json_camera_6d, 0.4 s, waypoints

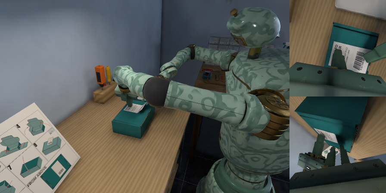R 4 26 902, -60 79 -16, 80 61 1, 15. L -77 41 924, 8 65 75, 95 19 -26, 0. Base. Camera 576, -1 -87 -49
{"right": {"position": [0.004, 0.026, 0.902], "rotation": [-0.107, 0.117, 0.987, 0.795, 0.606, 0.014], "gripper": 0.015}, "left": {"position": [-0.077, 0.041, 0.924], "rotation": [0.312, -0.735, 0.603, 0.947, 0.189, -0.260], "gripper": 0.000}, "base": [0.000, 0.000, 0.000]}

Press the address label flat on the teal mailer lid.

{"right": {"position": [0.001, 0.012, 0.893], "rotation": [-0.096, 0.127, 0.987, 0.804, 0.594, 0.002], "gripper": 0.000}, "left": {"position": [-0.076, 0.044, 0.926], "rotation": [0.315, -0.734, 0.602, 0.945, 0.189, -0.265], "gripper": 0.000}, "base": [0.000, 0.000, 0.000]}
